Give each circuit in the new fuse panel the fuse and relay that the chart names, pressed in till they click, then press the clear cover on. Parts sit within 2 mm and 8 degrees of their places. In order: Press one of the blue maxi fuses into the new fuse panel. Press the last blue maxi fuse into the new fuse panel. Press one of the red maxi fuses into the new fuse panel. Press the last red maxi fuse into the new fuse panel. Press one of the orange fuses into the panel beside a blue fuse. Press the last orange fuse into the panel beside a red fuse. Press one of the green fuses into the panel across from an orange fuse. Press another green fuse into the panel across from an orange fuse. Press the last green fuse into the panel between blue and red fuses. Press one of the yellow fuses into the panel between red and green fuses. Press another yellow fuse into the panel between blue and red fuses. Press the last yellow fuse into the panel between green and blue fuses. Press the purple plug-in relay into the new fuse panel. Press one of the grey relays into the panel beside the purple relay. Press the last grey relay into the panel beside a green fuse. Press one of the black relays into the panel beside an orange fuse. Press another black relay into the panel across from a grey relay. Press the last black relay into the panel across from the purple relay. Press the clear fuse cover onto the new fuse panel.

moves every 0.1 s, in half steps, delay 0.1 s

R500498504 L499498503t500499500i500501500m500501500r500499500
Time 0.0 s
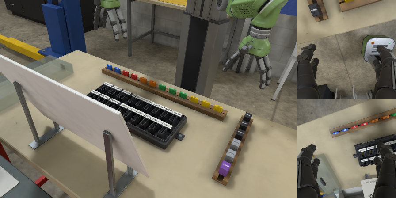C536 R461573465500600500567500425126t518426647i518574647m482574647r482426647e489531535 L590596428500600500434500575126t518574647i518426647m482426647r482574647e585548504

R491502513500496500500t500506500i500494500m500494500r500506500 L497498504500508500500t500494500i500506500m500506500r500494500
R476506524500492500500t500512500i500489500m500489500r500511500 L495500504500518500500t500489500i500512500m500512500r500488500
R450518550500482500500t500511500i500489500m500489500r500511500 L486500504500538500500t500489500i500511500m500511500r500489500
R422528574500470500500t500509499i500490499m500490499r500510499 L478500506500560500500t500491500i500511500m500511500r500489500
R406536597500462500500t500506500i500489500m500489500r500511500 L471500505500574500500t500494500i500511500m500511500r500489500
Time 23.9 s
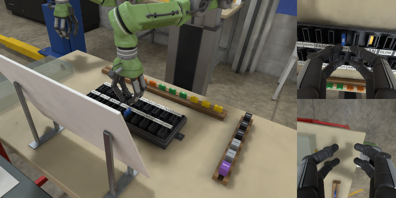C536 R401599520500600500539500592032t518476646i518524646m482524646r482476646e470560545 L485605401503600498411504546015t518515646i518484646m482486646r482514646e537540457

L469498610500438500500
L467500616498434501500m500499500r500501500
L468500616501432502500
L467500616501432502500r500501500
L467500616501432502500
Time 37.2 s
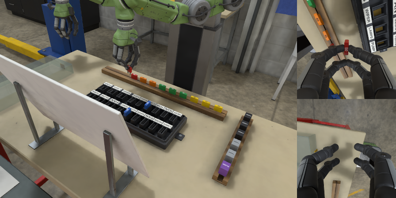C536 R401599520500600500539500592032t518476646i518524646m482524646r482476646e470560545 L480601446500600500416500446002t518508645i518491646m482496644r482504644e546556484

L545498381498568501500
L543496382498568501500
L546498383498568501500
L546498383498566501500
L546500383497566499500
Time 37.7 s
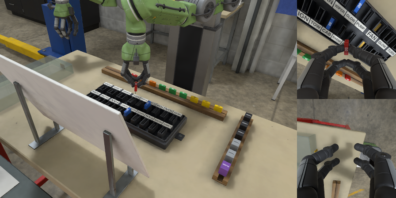C536 R400599520500600500539500592032t518476646i518524646m482524646r482476646e470560545 L491601415500600501400500503002t518508645i518491646m482496644r482504644e546549469

L542504385497566499500
L541510393498562501500
L531516418498546501500
L520518447497530502500t500464473i500551452
L511518476497516502500
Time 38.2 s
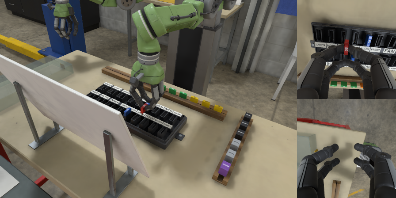C536 R401599520500600500539500592032t518476646i518524646m482524646r482476646e470560545 L500604389501600501414500550002t518508645i518491646m482496644r482504644e545540452

L504514495
hold
hold
hold
hold
L501508502498498497500
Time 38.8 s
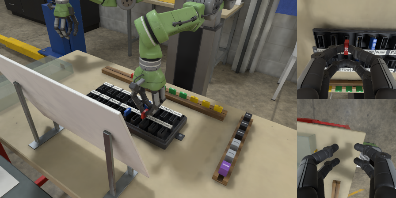C536 R401599520500600500539500592032t518476646i518524646m482524646r482476646e470560545 L500606387500600500416500554002t518508645i518491646m482496644r482504644e546541451

L501514502494496494500
L499518503494496494500
L502516503
L504514502
L504514502
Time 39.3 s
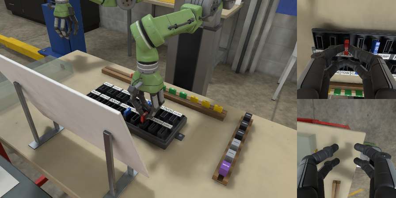C536 R401599520500600500539500592032t518476646i518524646m482524646r482476646e470560545 L500610387503600497415504552002t518508645i518491646m482496644r482504644e544543451

L503510501
hold
L504506502
hold
hold
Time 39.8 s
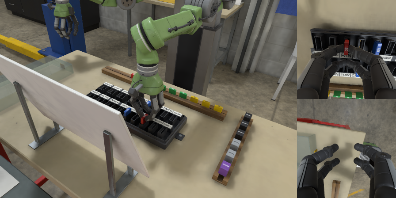C536 R401599520500600500539500592032t518476646i518524646m482524646r482476646e470560545 L500611387503600497415504552002t518508645i518491646m482496644r482504644e544543451

L504506502
L504510502
L504516502
L504524502
L504530502
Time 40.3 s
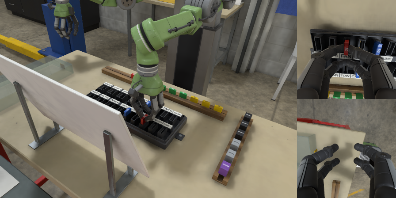C536 R401599520500600500539500592032t518476646i518524646m482524646r482476646e470560545 L500612387503600496415504552001t518508645i518491646m482496644r482504644e544544451

L505534504
L504526502
hold
hold
L504516502t501471481i500543469m500539469r500461469
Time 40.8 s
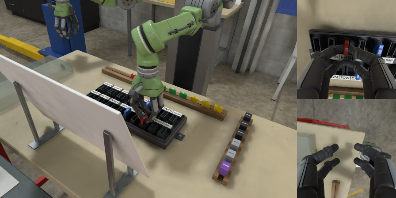C536 R401599520500600500539500592032t518476646i518524646m482524646r482476646e469560545 L500613387502600495415505552001t518508644i518491645m482496644r482504644e544545451

L504508502t500489495i500517492m500516492r500484492
L504504502t500501500i500501500m500500501r500500501
L504502502t500501500i500499500m500499500r500501500
L504500502t500502500m500499499r500501499
L505492504t500502500i500499500m500499499r500501499
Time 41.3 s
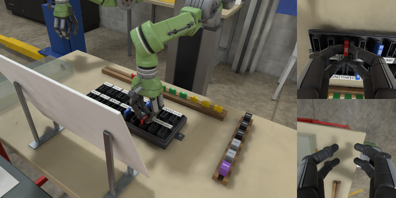C536 R400599519500600500539500592032t518476646i518524646m482524646r482476646e469560545 L500614387503600497415505552007t518510645i518488646m482493645r482507645e544544451

L505476504t500503499i500499499m500498499r500502499
L503464505t500502500
L498458516500492500500t500503501i500497500m500494501r500506501
L493460533500480500500m500493502r500507502
L486474564500462500500t501502501i500497501m500493501
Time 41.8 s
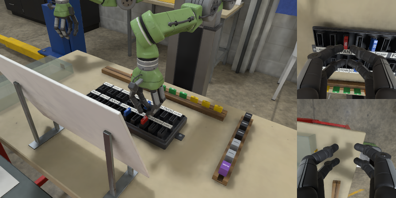C536 R401599520500600500539500592032t518476646i518524646m482524646r482476646e470560545 L499606390503600497412504547013t518515645i518485646m482488645r482512646e545543454

L481490588501448502500t501502501m500496501r500504501
L477500605501438502500e508528561
Re496508498 L476500611500434500500e507524562
L475500613500434500500m500499500r500501500
L475502613501432502500
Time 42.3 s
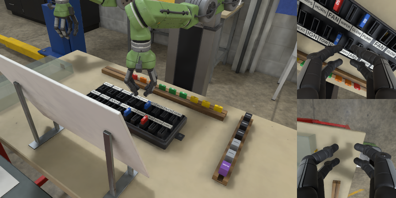C536 R401599520500600500539500592032t518476646i518524646m482524646r482476646e469560545 L494604413503600497400503502017t519516646i518484646m482484646r482516646e547548467

L474500612502432503500
L474502612502432503500
L474500612501434502500
L474502612503434501500
L475508609502436503500
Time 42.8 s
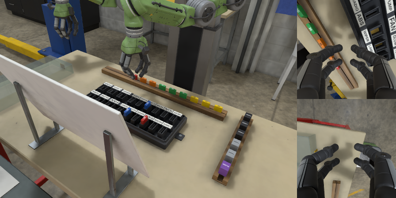C536 R400599520500600500539500592032t518476646i518524646m482524646r482476646e469561545 L487604441502600498416500446017t519516646i518484646m482483646r482517646e550556481

L478518599502440503500
L486528578502454503500
L492534550503470501500
L497532525503484501500
L500522507
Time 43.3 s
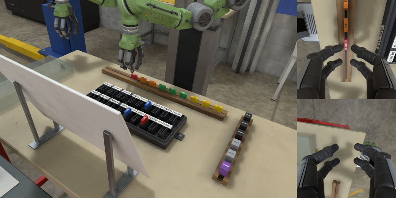C536 R400599520500600500539500592032t518476646i518524646m482524646r482476646e469561545 L482611462500600500446500416017t519516646i518484646m482483646r482517646e552564490

L501512502
hold
L503498501
hold
L503500501
L502510499
